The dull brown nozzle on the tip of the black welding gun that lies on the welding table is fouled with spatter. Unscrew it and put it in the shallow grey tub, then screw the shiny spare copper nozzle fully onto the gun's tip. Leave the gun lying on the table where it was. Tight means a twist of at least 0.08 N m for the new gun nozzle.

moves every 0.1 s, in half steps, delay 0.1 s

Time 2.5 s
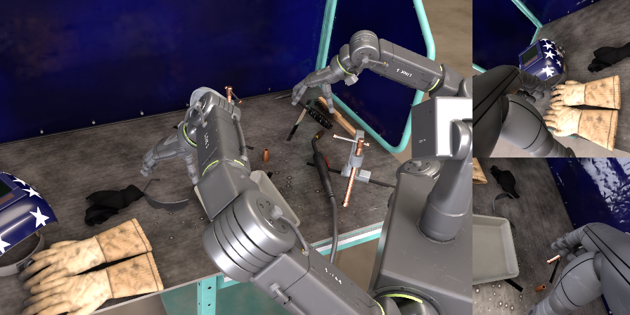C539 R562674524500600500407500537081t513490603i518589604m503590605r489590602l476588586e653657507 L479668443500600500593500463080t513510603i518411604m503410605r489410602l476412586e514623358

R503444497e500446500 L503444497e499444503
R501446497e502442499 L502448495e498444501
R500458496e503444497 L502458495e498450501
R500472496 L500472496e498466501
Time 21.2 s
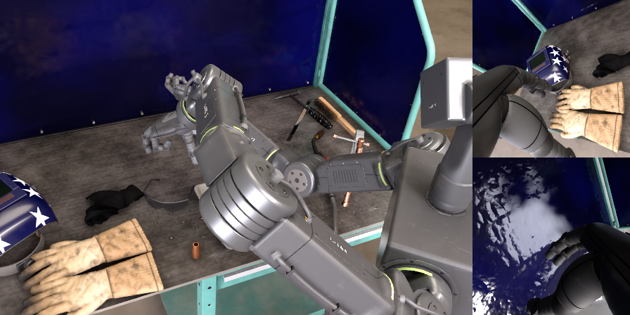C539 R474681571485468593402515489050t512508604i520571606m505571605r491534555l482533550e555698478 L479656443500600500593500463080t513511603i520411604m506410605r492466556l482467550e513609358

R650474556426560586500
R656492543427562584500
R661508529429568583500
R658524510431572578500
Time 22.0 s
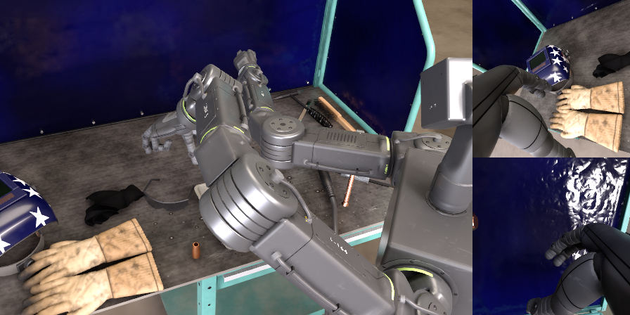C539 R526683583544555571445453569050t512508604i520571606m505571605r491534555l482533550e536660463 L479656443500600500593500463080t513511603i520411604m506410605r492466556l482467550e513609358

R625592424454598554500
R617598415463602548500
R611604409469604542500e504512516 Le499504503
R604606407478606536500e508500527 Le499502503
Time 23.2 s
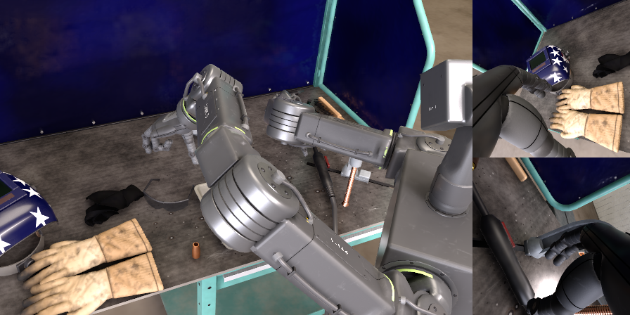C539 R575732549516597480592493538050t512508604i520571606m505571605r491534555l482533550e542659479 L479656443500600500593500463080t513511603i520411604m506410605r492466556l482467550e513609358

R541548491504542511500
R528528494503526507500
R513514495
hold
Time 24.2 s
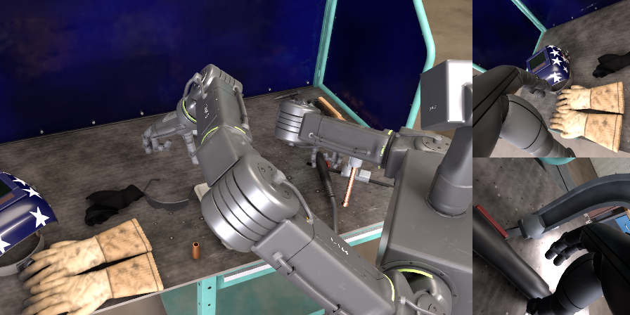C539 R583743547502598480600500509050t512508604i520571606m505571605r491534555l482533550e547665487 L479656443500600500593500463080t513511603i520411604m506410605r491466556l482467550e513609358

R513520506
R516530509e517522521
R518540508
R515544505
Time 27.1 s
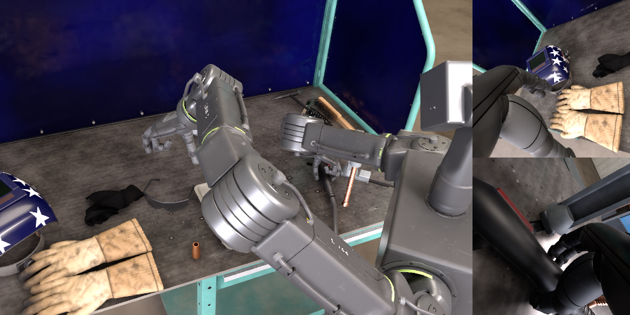C539 R586757549502598480600500509034t513516604i520563606m505562605r491534555l482533550e552675490 L479656443500600500593500463080t513511603i520411604m506410605r492466556l482467550e514610358

Rt500504500i500494500m500495500
Rt500504500i500494500m500499500
Rt500499500i500494500
Rt500507499i500496499m500496499
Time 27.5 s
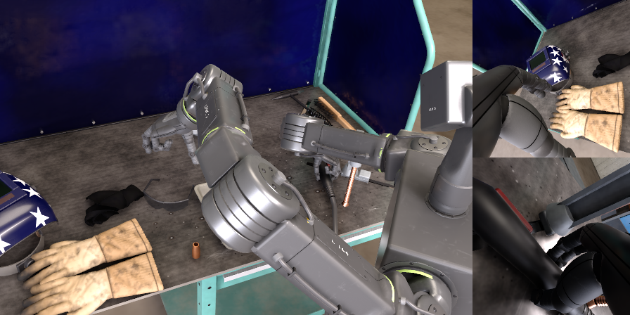C539 R586757549502598480600500509027t513518605i520556606m505558606r491534555l482533550e552675490 L479656443500600500593500463080t513511603i520411604m506410605r492466556l482467550e514610358

Rt502520494i499491496m500490496r500500498l500500498
Rt503531489i498486495m500485494
R501496497t503532487i498485494m500485493r500500498l501500498 L500498494501502502500t500495501i500508501m500506500
R499492496t503531487m499484493r500500498l501500498 L496498491501506504500t500489501i500514501m500511500
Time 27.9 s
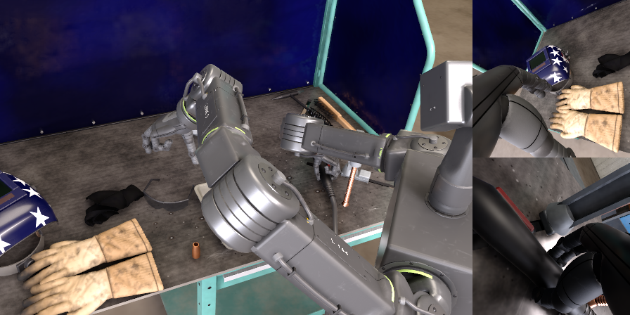C539 R586757549502598480600500509022t513521604i520554605m505556605r491534553l482533548e552675490 L479656443500600500593500463080t513510603i520412604m506411605r492466556l482467550e514610358

R498484494i498485495r500500498 L492494484504514509500t500489501i500513500m500512500
R495474491t503530488r500500498l500500498e492476497 L484492474506522517500t500488500i500511500m500512500
R488462485r500500498l500500498 L476490464509534524500t500488500i500512500m500512500
R477450479499500498500 L470488456512546532500t500488500i500505500m500512500
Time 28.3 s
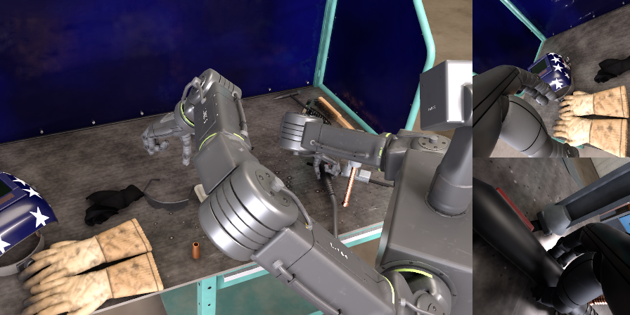C539 R586756548502598479600500509021t513522604i520554605m505556605r492534551l482533546e551674490 L476656441494600502590506456055t513496605i520429605m505426605r492466556l482467550e513610355

R460440468500500496500i498484494r500500498l500501498 L471486451515556539500t500495500i500505500m500505500
R438432455501500491500 L477486451517564545500t500496500m500504500
R420426443501500491500 L487486456517568549500t500501500i500501500m500501500e488540391
R410424434r500501498l500501499e457448433 L500486461516570554500t500492499i500504500m500505499r500500499l500500499e493544398
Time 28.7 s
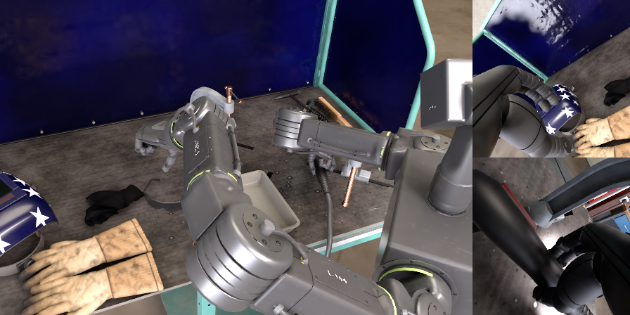C539 R579747544505598480600497509021t513522604i521553605m505557605r492534549l482534544e546668484 L471654435475596514568528432039t513487605i520435605m505435605r492466556l482467550e510613339

R412424427500500500500e466416440 L514484469515570556500t500498500i500501500m500501500r501500500e497546407
R420426419500498511500e477384447 L524482474516568558500t500493499i500504499m500504499r500500499e498550415
R432428412498496524500e491358454 L535480478515564561500t500501500i500499500m500499500r500500501
R446434409500490539500i497488496m500483493r500501499e510340460 L540478481515562563500
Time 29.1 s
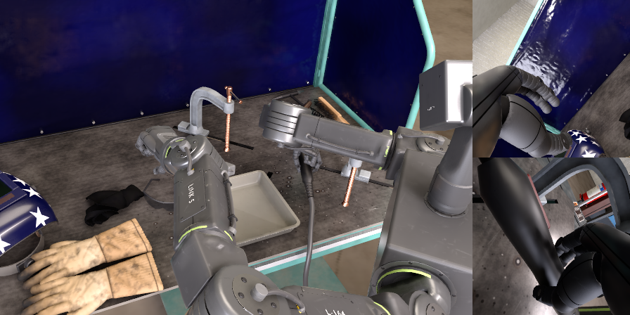C539 R565736532504598481599498510019t513523604i520551604m505557605r492535547l482535543e540656473 L472651431456583535526549417031t513482604i520438605m505438605r492466555l482467550e510620323

R464442411499486548500e534332476 L544476481514558565500
R481452417497482555500e560332501 L544476481514556570500
R494460427496478557500m499482491e577348518 L545476483513552572500
R504468437496474557500e583374528 L545478483511548575500
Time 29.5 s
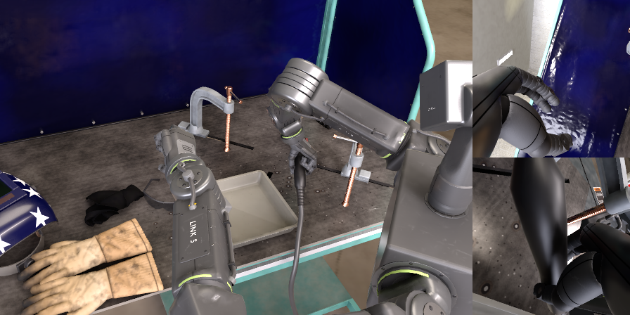C539 R558728518480596480596523517016t513525604i519549604m506557606r492536547l482535543e543630468 L478646429444560557479556420035t513484604i520436605m505437605r492466556l482467550e510628312

R508472443495472555500t502527488i499490496m499479490e589396537 L546478485510544577500
R512476448495470553500t501517493i499491497m499480491e590416545 L543478484511540579500
R514478454496466551500i499491497m497483492e592432551 L539480483510536582500
R518480457495464549500t502516493e594448556 L537484484509532584500
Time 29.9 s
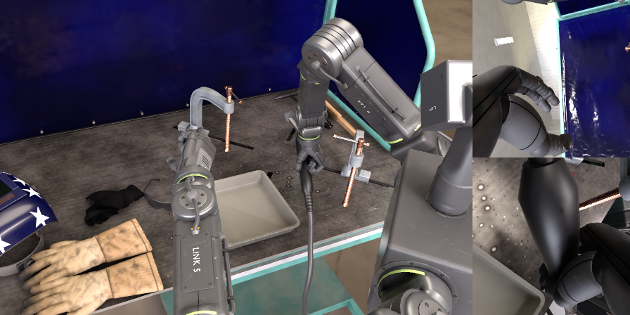C539 R558724509456585473580551531000t513535601i518544603m506550604r492536547l482535543e557611473 L485642427440531574438541433035t513484604i520436605m505437605r492466556l482467550e510637306

R519482461496462546500t503518492i499491497m498483491e605460567 L533486485507528585500
R520482462495460543500e624470579 L531488486508524587500
R518484463494456541500t503519492i498491497e644482586 L527490487506522588500
R516486464493452539500e651498586 L526492490506520588500
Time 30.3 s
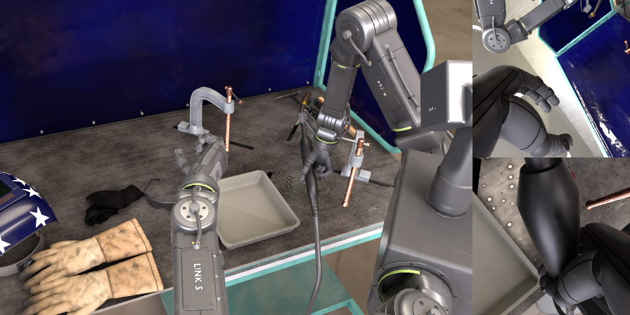C539 R560721503442572460556570544000t513534601i519543603m508548604r492536547l482535543e574603484 L490639425445500584416508446035t513484604i520436605m505437605r492466556l482467550e510643303

R513486461493450539500e639512573 L525494493506518588500
R511486462495448536500e616518556 L523496493506516588500
R510484460494448534500t504520491m496484491e590520540 L519498495504516588500
R511484462495446532500e566518528 L518498497504514588500
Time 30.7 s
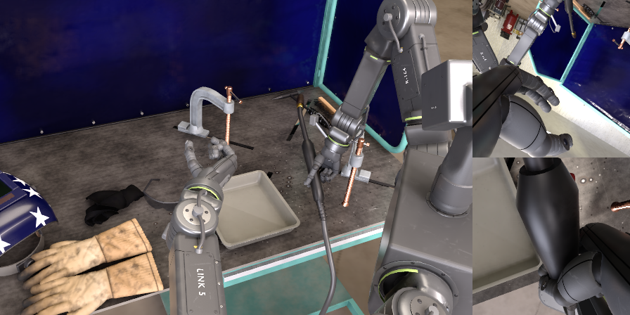C539 R562719496443558442527580554000t512534602i519544604m508548604r492536547l482535543e598603497 L495637424461474588418467454035t513484604i520436605m505437605r492466556l482467550e510646302

R513482461496446529500e540514515 L520498501504514588500
R513482461498444529500e513508506 L522498502506512588500
R513482461497444527500i498489495m499484490r499500500e489502500 L526498505506512588500
R513482461499444526500e473498495 L528496506506512588500
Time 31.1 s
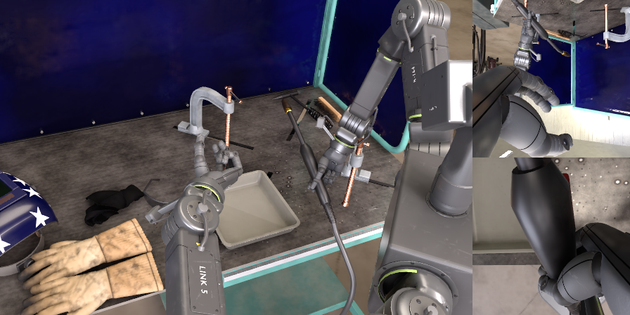C539 R564716490454548425496583556000t513534602i519545604m505549605r492536547l482535543e607605501 L498636425485458590440432458035t513484604i520436605m505437605r492466556l482467550e509646303

R514480463501442525500e460496492 L531496509506514588500
R515480462503442525500e455494487 L534496511506516588500
R518478463502442523500t503518491i499488495m499482489e451492482 L539494513506516590500
R520478462502442523500e448492481 L544494513508518589500
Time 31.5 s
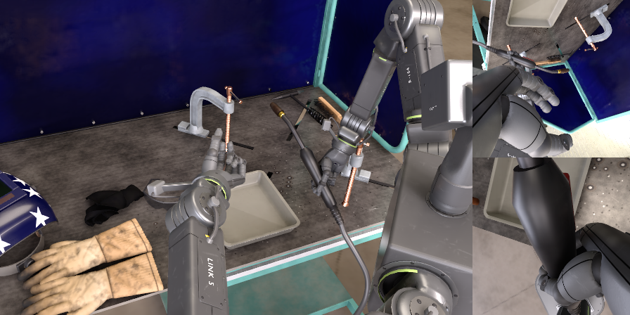C539 R566714483474544414467580551000t513535602i518545604m505549605r492536546l482535543e603605500 L504636427515455588476412459035t513484604i520436605m505437605r492466556l482467550e508645305

R522478464503442525500e449492479 L548494514508518587500
R523476465504442526500i498490496m499483489e459492482 L555494515508520587500
R527476468504444526500e462492480 L560496516508522587500
R530476472504444526500e462492478 L566498516508524587500
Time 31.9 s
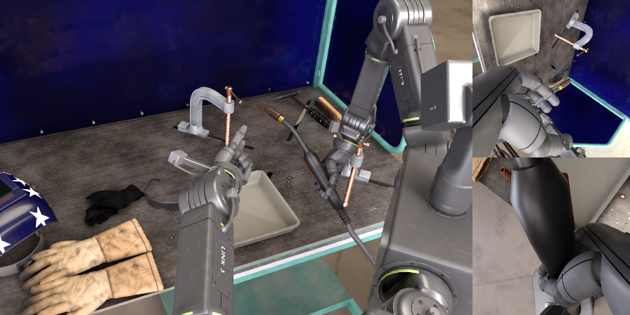C539 R570710478497545411442572538000t514534602i519544604m505548605r492536546l482535543e596603496 L512636429544466584517412456035t513484604i520436605m505437605r492466556l482467550e507642308

R534476476504446528500e457494478 L571500512507526585500
R533476481503446531500e457496476 L574502510505528586500
R536474486501446532500e458500480 L578504509504528584500
R538474492499446532500t501518492e470502488 L581508505504530584500
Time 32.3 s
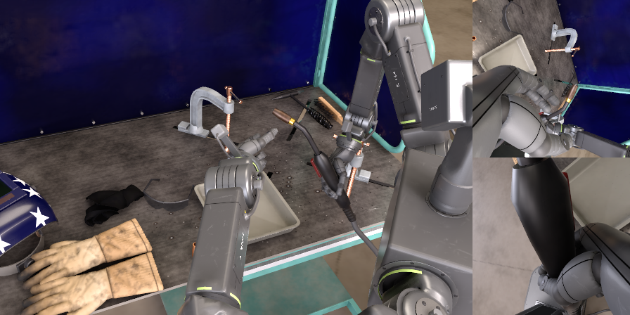C539 R576707474516548414423561519000t514534602i519545604m505548605r492536546l482535543e590602493 L524637432566491575549430448035t513484604i520436605m505437605r492466556l482467550e507637312

R536474499496448534500e474506493 L581512504503530580500
R536476504493454533500e481508501 L577514500501532577500
R533478507492460531500e477512502 L570516499500528568500
R527480509493466526500e482510503 L559514499501524558500
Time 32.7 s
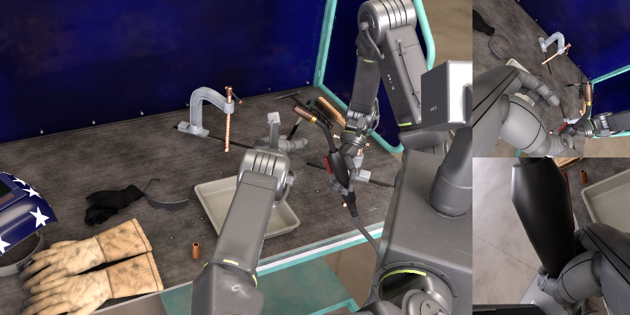C539 R582704474531551420411545495000t514534602i519545604m505547605r492536546l482535543e586602491 L537640432575522562565456438035t513484604i520436605m505437605r492466556l482467550e507630316

R520484507494474519500 L546510497501518542500
R514488503496480512500t500518492m499483488 L533506496501512530500
R509492501497488508500 L519504495500508517500
R506494498 L511502496
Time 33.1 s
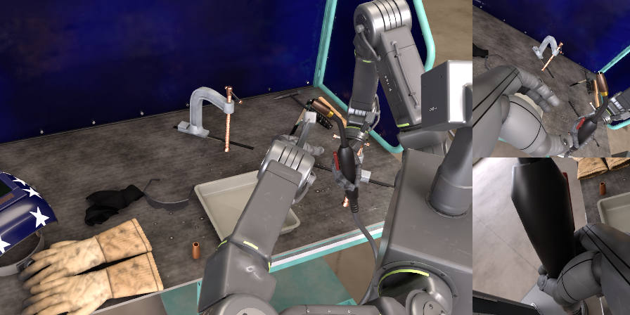C539 R585702476537553423409536481000t514534602i519545604m505547604r492536546l482535543e584603492 L544642432573540555567473431035t513484604i520436605m505437605r492466556l482467550e508625319

hold
hold
hold
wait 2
Rt499518492 L503498492
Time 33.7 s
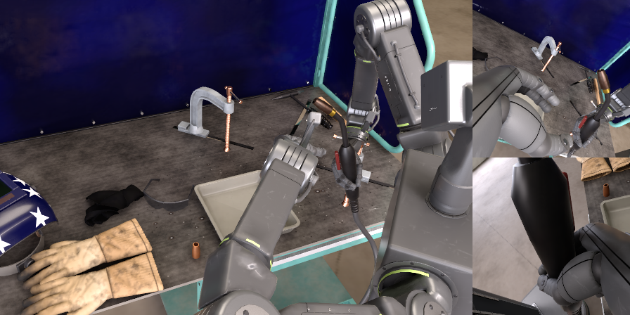C539 R586702476537552423408534479000t514534602i519545604m505547604r492536546l482535543e584604492 L545642432573542554567474430035t513484604i520436605m505437605r492466556l482467550e508624319

R503498497
hold
hold
R501496497 L503498497
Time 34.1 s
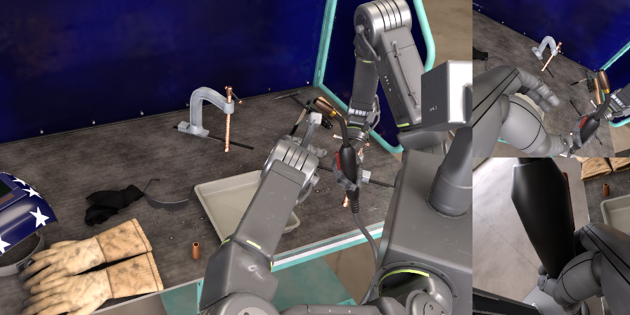C539 R586702476537552423408534479000t514534602i519545604m505547604r492536546l482535543e584604492 L545642432573542554567474430035t513484604i520436605m505437605r492466556l482467550e509624319

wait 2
R503496497503496501500t498518492i499491497m499483488
R506496498502494499500
R510498498504488499500
R515498499506484498500
R518500497509476496500
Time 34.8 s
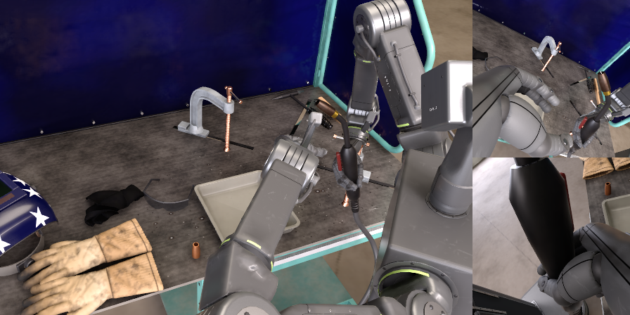C539 R587702476539553425409535477000t513533602i520545604m505547604r492536546l482535543e584604492 L545642432573542554567474430035t513484604i520436605m505437605r492466556l482467550e509624319

R521500498510472494500e460498473
R523500498512468493500e441502463
R520500497513466495500e428506452
R518500495515464494500e428508446
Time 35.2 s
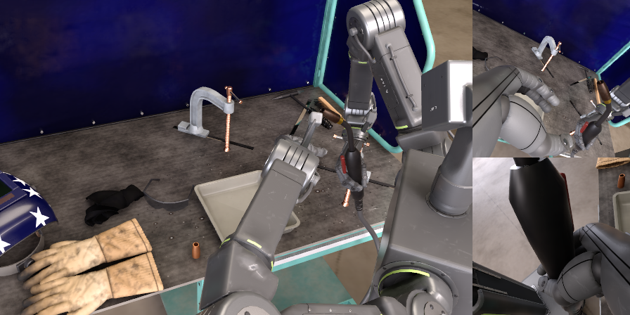C539 R590703477551555434414540467000t513533602i520544604m505547604r492536546l482535543e579603488 L545642432573542554567474430035t513484604i520436605m505437605r492466556l482467550e509624319

R515498494516464496500e440504444
R513498495516466496500e456496446
R511496496516468496500e470492449
R509496495514472497500
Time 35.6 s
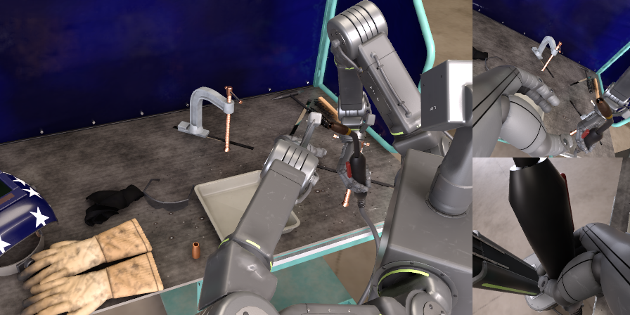C539 R593703477564559450423545455000t513533602i520544604m505547604r492536546l482535543e569604480 L545642432573542554567474430035t513484604i520436605m505437605r492466556l482467550e509624319

R505494496512476498500
R503494497511482500500i498493497m499483488
R501494497509488501500
R501496497504492500500
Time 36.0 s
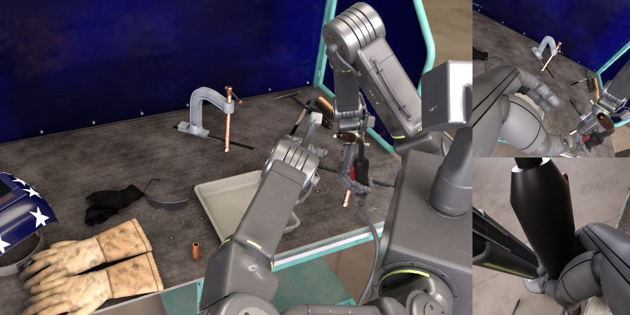C539 R594703477571561463430550448000t512533602i520544604m505547604r492537546l482535543e566603474 L545642432573542554567474430035t513484604i520436605m505437605r492466556l482467550e509624319

hold
hold
hold
R500496500503498501500t501518492i498494498m498483487
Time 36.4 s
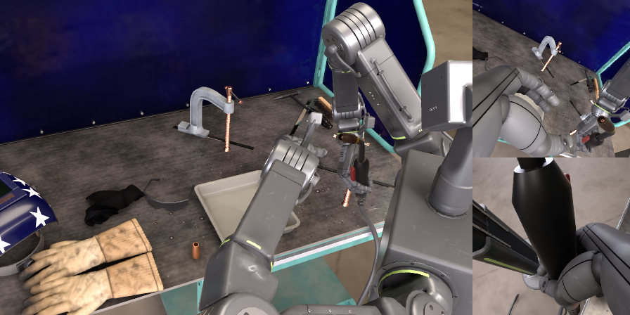C539 R594703477572561466432551447000t512533602i520543603m506547604r492537547l482535543e565603472 L545642432573542554567474430035t513484604i520436605m505437605r492466556l482467550e509624319

L504500499501500502500
Rm498481486 L507498506501502504500
R501496497503498501500 L513496517504504505500
L521492537505506509500
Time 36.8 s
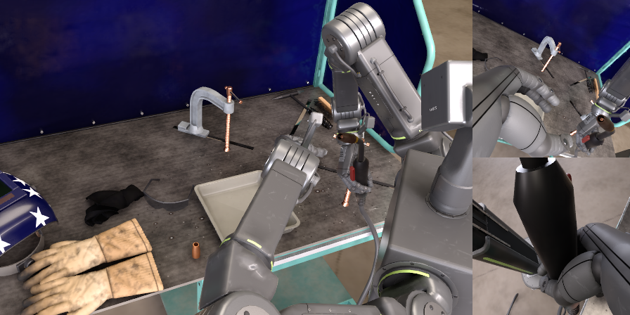C539 R594703477572561467432551447000t512534602i519544604m506547604r492537547l482535543e565602472 L545642432573542554567475430035t513484604i520436605m505437605r492466556l482467550e509624319

Rt502517493i498492497m498482487 L527492554509508514500
L536496561513510518500e503460570
L542506559519514521500e506462566
L548516548523516521500e502476561
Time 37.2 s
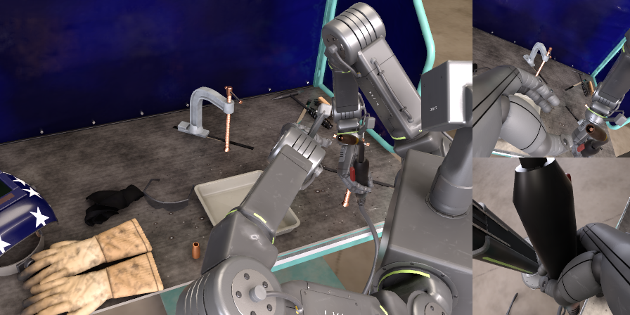C539 R594703477572562467432551447000t512533602i519544604m506547604r492537547l482535543e565602472 L549641441572545553565483426035t513484604i520436605m505437605r492466556l482467550e508620328

L548522537528518522500e484506560
L550526530532520522500e465544558
L549526526535522523500
L547528529537524524500
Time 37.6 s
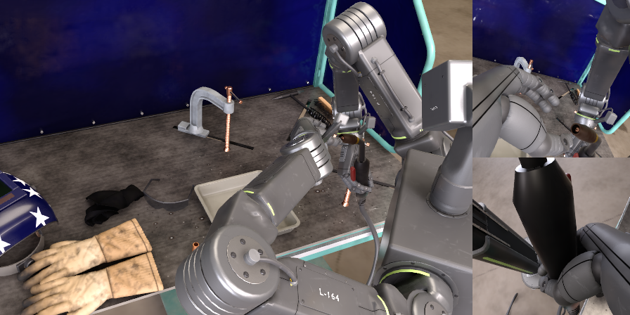C539 R594703477572562467432551447000t512533602i519544604m506547604r492537547l482535543e565602472 L557645448572547552558503418035t513484604i520436605m505437605r492466556l482467550e506619338

L546526530537522524500
L545524528533518519500
L544522526525514516500
L538520522
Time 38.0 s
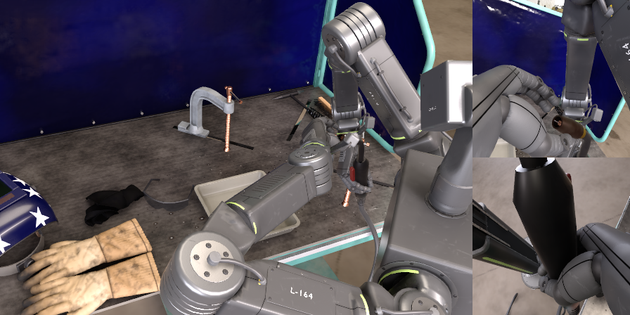C539 R594703477572562467432551447000t512533602i519544604m506547604r492537547l482535543e565602472 L563650453572546552546525415035t513484604i520436605m505437605r492466556l482467550e499634349

L532518518508504505500
L524514512
L517510506
L510504503
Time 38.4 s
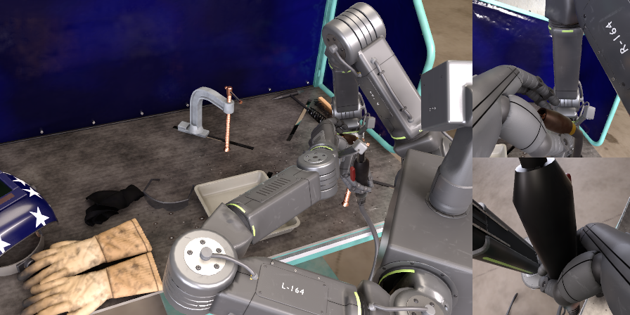C539 R594703477572562467432551447000t512533602i519544604m506547604r492537547l482535543e565602472 L568653456572546553543531415035t513484604i520436605m505437605r492466556l482467550e498642357

hold
hold
hold
L500502494t500498500i500503500m500502500
L500504494499502498500t500492500i500508500m500508500
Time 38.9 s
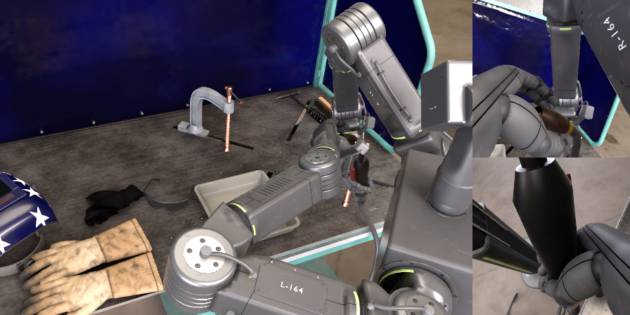C539 R594703477572562467432551447000t512533602i519544604m506547604r492537547l482535543e565602472 L569653457572546553543531415035t513484604i520437605m505437605r492466556l482467550e498643359

Lt500489500i500512500m500511500
L500500494t500489500i500511500m500511500
Lt500497500i500506500m500505500
Lt500501500i500502499m499500500
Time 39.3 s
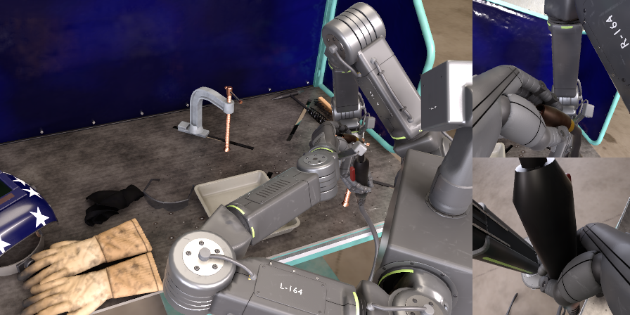C539 R594703477572562467432551447000t512533602i519544604m506547604r492537547l482535543e565602472 L569654457572545552542530415014t513475605i520448606m506448605r492466556l482467550e497643358

Lt501491497i499505498m500503498r500500499
Lt502480493i498509497m500508496r500500497l500500498
Lt503478492i498511496m500509496l501500498
Lt503480492m499509496r500500497l501500498
Rt502516493m498482486 Lt503479492i498513496m499511496l501500498
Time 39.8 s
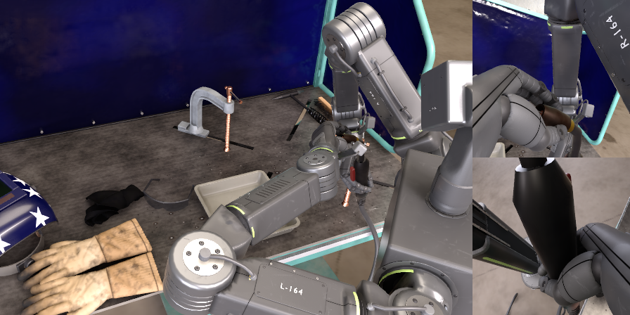C539 R594703477572562467432551447000t512533602i519544604m506547604r492537546l482535543e565602472 L569654456572545552542530415012t512473604i519448605m505449604r492467553l483467548e497643358

Li498513495r500500498l500500498
Lt504478491i498514495m500511495r500500498l500500498
Lr500500498l500500498
L503500497497496497500t504476490r500500498
L501500497488492492500r500499498l500499499
L501500497476484481500m499511495l500499499
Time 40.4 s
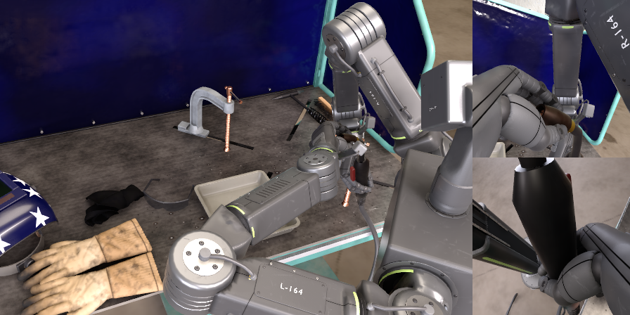C539 R594703477572562467432551447000t513533602i519544604m506547604r492537546l482535543e565602472 L569654457572545552543529415011t512473604i520449605m506449605r492467549l482467544e497643358

L501500497462476474500
L503500497453470467500
L503500497448468464500t507476490m498512494r499499499l500499499
L503500497447466462500
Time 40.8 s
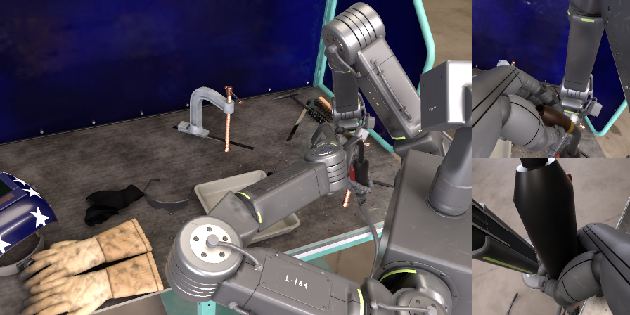C539 R594703477572562467432551447000t513534602i519544604m506547604r492537547l482535543e565602472 L568654457572545552557505418010t508473604i520450605m506449605r492466548l482466544e499637359

L503500497445466461500t511477491i498511496
L502500495445466461500
R499494498 L502500495445466461500t510478491i498509496m501512494r500499499l500499500
L503500497450470465500
